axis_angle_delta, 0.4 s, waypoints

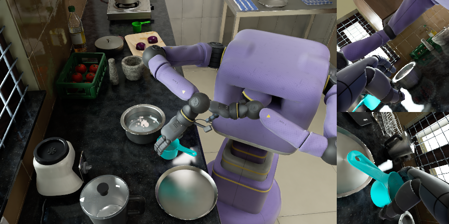R 551 -258 125, -11 -32 -94, 92 -40 2, 71, tips 15 -2 106, 26 84 106, 7 84 106. L 367 -195 144, 16 -62 -77, -20 74 -64, 50, tips 17 -7 106, 26 -73 106, 7 -73 106. Camera 1177 43 899, -68 -32 -66, -43 90 0

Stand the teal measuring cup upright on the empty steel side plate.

right position: 6.0 8.7 -3.6; rotation: 0.01 -0.01 1.00 18.6; gripper: 5.6; thumb: 0.2 3.0 0.1; index: 0.0 -2.7 -0.3; middle: 0.0 -1.7 -0.1
left position: 0.0 0.0 0.0; gripper: 5.0; thumb: 0.0 0.0 0.0; index: 0.0 0.0 0.0; middle: 0.0 0.0 0.0
